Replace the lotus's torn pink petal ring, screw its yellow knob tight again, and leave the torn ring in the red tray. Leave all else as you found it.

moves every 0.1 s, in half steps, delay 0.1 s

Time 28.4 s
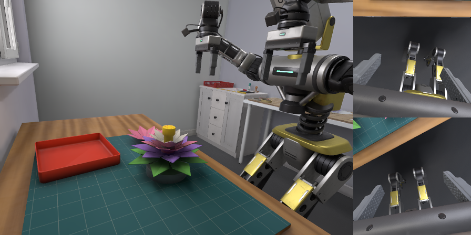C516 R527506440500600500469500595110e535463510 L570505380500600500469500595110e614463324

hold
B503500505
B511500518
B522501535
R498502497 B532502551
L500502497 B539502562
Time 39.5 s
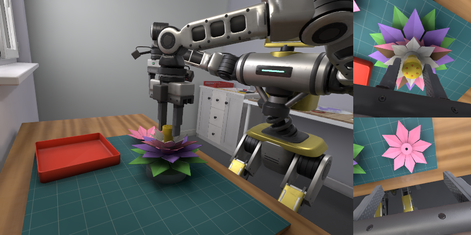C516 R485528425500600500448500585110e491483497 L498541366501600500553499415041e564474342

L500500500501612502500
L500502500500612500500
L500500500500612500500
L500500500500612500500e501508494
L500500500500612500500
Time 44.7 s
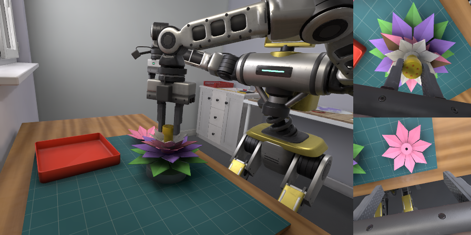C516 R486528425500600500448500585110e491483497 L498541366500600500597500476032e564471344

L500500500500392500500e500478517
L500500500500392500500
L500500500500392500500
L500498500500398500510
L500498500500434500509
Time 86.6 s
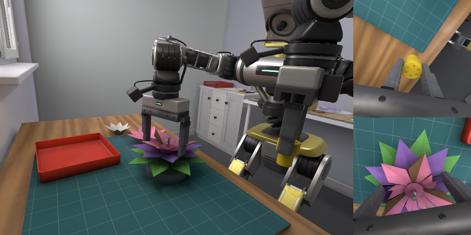C516 R495550363500600500419500559105e490487434 L548529321500600500566500575032e618460314

R500500500500500500497
hold
R500500500500500500497
hold
R500500500500500500497
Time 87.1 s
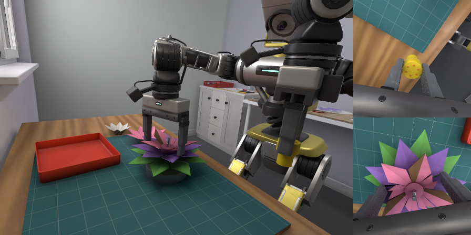C516 R495550363500600500419500559099e490487434 L548529321500600500566500575032e618460314

hold
R500500500500500500497
hold
R500500500500500500497
hold
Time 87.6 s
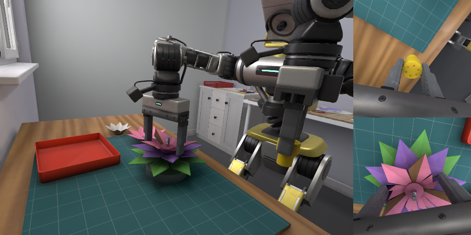C516 R495550363500600500419500559090e490487434 L548529321500600500566500575032e618460314

R500500500500500500497
hold
R500500500500500500497
hold
R500500500500500500497
hold
R500500500500500500497
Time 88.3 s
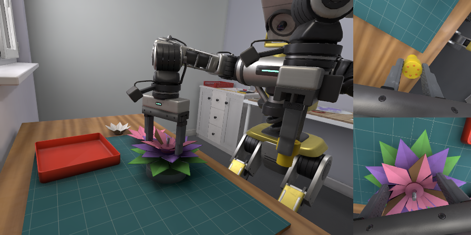C516 R495550363500600500419500559086e490487434 L548529321500600500566500575032e618460314

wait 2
R500496500
R500490500
R500480500
R500472500
R500462500
R500460500
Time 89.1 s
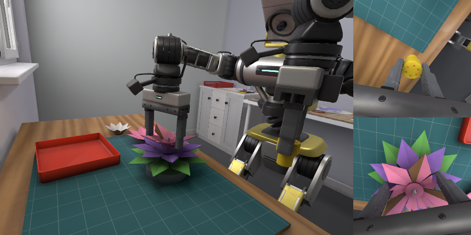C516 R495545363500600500419500559086e490486435 L547529321500600500566500575032e618460314

R500464500
R500474500
R500486500
hold
hold
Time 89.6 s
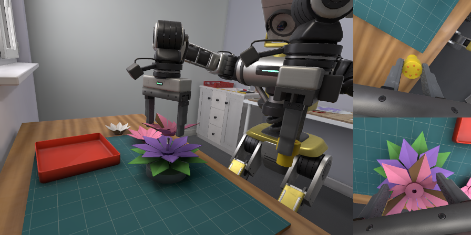C516 R495538363500600500419500559086e491482435 L547529321500600500566500575032e618460314

hold
R488500504500502500500
R473500508498506501500
R452502516498514501500
R434502522498520504500e491496524
R413500528498524504500
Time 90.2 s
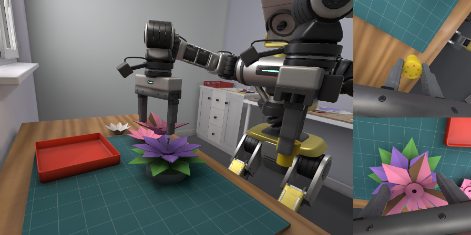C516 R485539366499600499425500566086e489482438 L547529321500600500566500575032e618460314

R401498532495526504500
R398504534495528504500
R398508534496530505500
R401516532498528504500
R403528530497528502500
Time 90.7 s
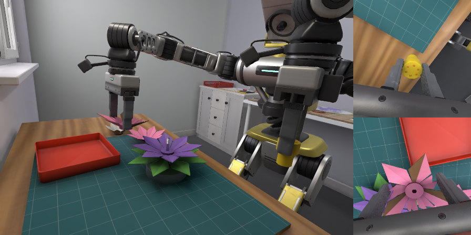C516 R459540375495600497444500583086e487485444 L548529321500600500566500575032e618460314

R406542531495526504500
R412550529495524504500
R421556524497522502500
R433558520497520502500
R451558514498514504500
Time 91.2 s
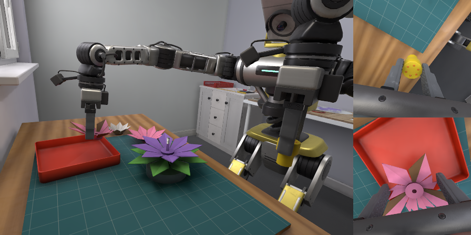C516 R437553382493600495464502593086e487494441 L547529321500600500566500575032e618460314

R469556508500508503500
R484548502498504501500
R493536500
R497522500
R499512498
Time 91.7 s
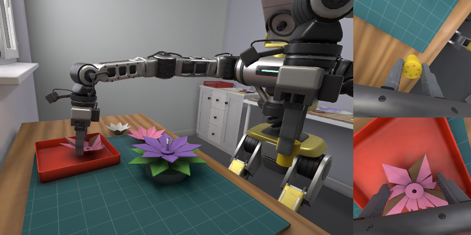C516 R432564384491599494468503595086e488501437 L547529321500600500566500575032e618460314

hold
hold
hold
R502504499500500500512
hold
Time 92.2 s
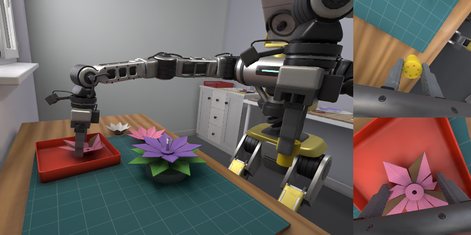C516 R432565383491599494468503595098e488502436 L548529321500600500566500575032e618460314

R500502500
hold
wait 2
R500492500
R501482502
R505468504
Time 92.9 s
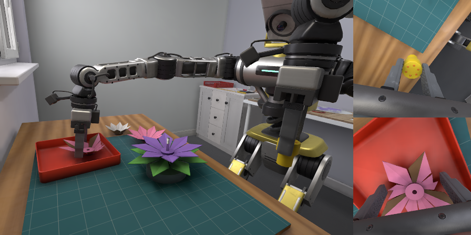C516 R432564383491599494468503595098e488501437 L547529321500600500566500575032e618460314

R512460509502498499500
R526458518502496499500
R541464532502496499512
R562478549503494498500e481462594
R577490560504492495500
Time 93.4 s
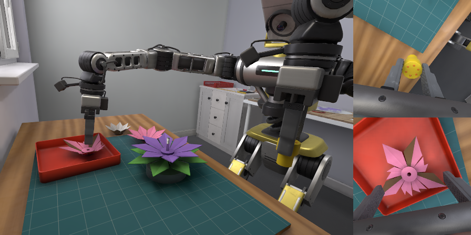C516 R441554390492600495464502593110e484492453 L547529321500600500566500575032e618460314

R589498566504490495500
R592500569504488495500
R593502570504488495500
R592502569505490494500
R592502569505490494500
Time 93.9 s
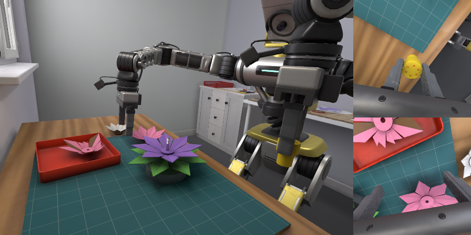C516 R465554408496600498456500590110e484489478 L548529321500600500566500575032e618460314

R588502564504490495500e516498568
R575506556504492495500e516498558
R559510546504494495500
R537512530502496496500
R521512514500496497500
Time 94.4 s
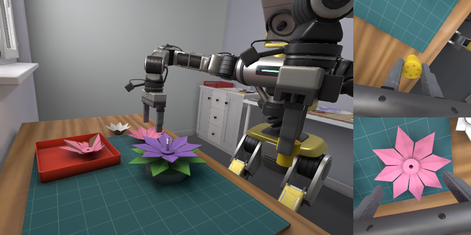C516 R483556421499600500450500587110e488490492 L548529321500600500566500575032e618460314

R509508506
hold
hold
R497504500
R496510498
R493518498
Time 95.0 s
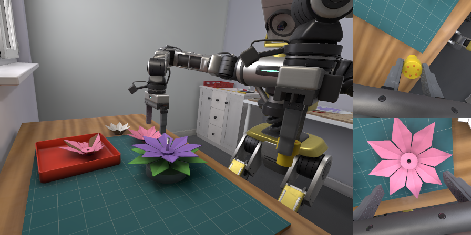C516 R484558422500600500449500586110e488491493 L548529321500600500566500575032e618460314

R493524498
R497528500502498499500
R500528500
R499520498
R499514498
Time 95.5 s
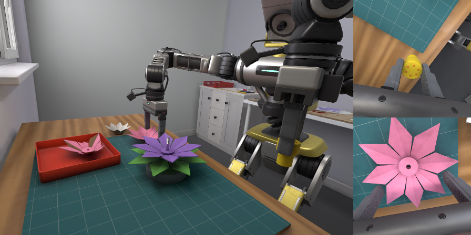C516 R483564421501600501448500585110e487493491 L547529321500600500566500575032e618460314

hold
hold
R500500500498500501496
hold
R500500500500500500496
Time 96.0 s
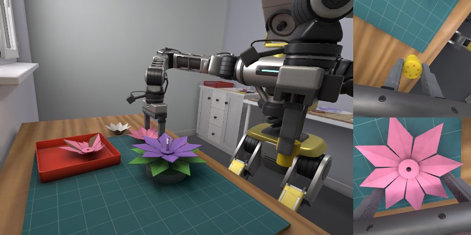C516 R483565421500600500448500585106e487493491 L547529321500600500566500575032e618460314

hold
hold
R500500500500500500496
hold
R500500500500500500496
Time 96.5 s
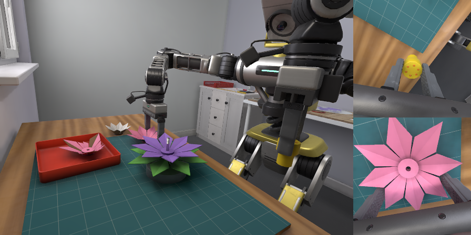C516 R483565421500600500448500585100e487493491 L548529321500600500566500575032e618460314

hold
R500500500500500500496
hold
R500500500500500500496
hold
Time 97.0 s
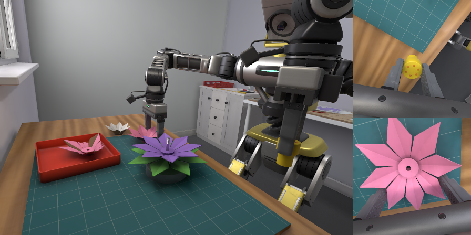C516 R483565421500600500448500585088e487493491 L548529321500600500566500575032e618460314

R500500500500500500496
hold
R500500500500500500496
hold
hold
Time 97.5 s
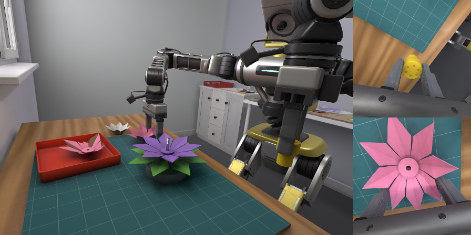C516 R483565421500600500448500585081e487493491 L548529321500600500566500575032e618460314

hold
R500496500
R500490500
R500480500
R500470500
R500452500
